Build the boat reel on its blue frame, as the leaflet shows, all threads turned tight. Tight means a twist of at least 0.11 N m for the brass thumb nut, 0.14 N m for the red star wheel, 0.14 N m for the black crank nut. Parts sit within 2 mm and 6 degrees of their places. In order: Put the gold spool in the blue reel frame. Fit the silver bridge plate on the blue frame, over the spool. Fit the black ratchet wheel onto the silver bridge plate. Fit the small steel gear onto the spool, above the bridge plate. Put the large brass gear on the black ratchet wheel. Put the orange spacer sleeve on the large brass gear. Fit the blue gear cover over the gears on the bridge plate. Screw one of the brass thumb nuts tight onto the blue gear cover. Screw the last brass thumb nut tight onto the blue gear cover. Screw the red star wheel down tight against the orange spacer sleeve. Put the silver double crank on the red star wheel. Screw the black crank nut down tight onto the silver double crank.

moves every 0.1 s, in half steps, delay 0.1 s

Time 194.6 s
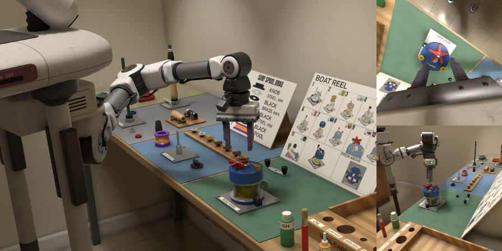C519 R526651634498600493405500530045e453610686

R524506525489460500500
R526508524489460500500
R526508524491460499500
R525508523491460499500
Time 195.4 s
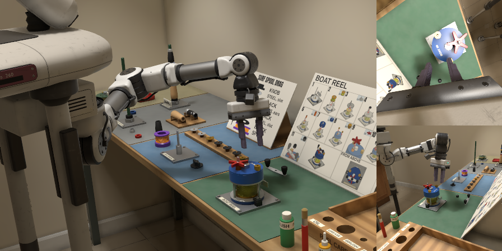C519 R537654644506598480404500471038e451614688

R525512523492460496500
R526512524492460495500
R526512524491460493500
R526514524491460493500
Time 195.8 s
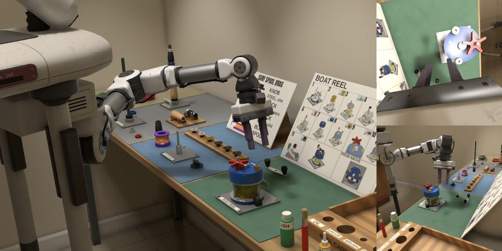C519 R541656648513597477414500449038e449615688

R526514524493460494500
R526514524493460494500
R526514524495460493500
R526516524495460491500
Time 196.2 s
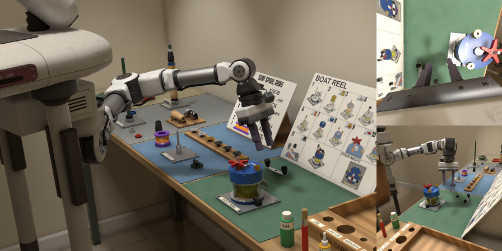C519 R547659653523595477432499427038e447617689

R526516524495460491500
R524518525495460491500
R524516525497460491500
R524518525498460490500
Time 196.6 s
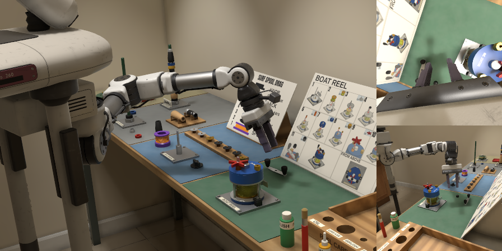C519 R552662658534592482455499411038e445619690

R524518525498458490500
R522518526498458490500
R522520526498460490500
R522520526498460490500
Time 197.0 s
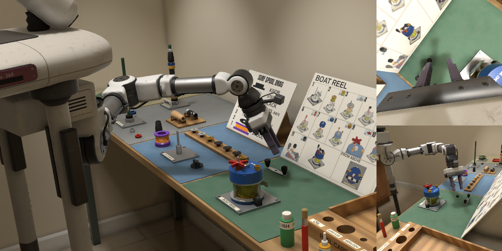C519 R557666663544590491482500402038e444619690

R522522524500460489500
R519522523500460489500
R517524522502460489500
R517526522502460489500
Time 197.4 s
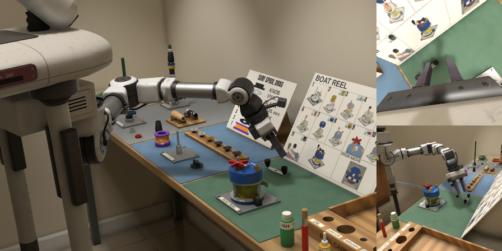C519 R561670668550586504509499400038e445620690

R513528519503460490500
R510530515503462490500
R506530511502470493500
R502528506502482495500
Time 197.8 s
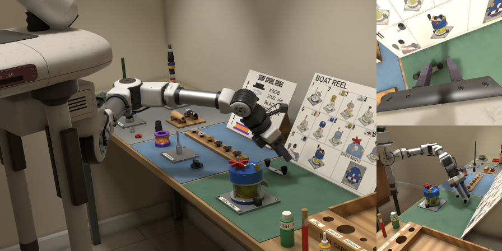C519 R564676671553583519535499407038e448621689

R501518502501492497500
hold
hold
R500500500
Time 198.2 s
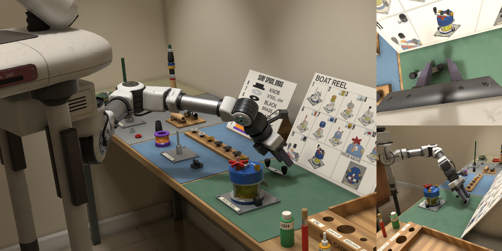C519 R564680672553581524543499410038e449624689

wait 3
R500514500
R498528501
R498534501
R500526500
R499516498
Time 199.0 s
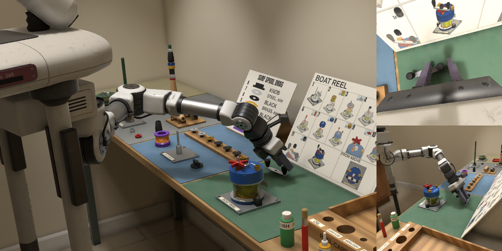C519 R564684672553581524543499410038e449626689

hold
hold
R501498502500500500462
hold
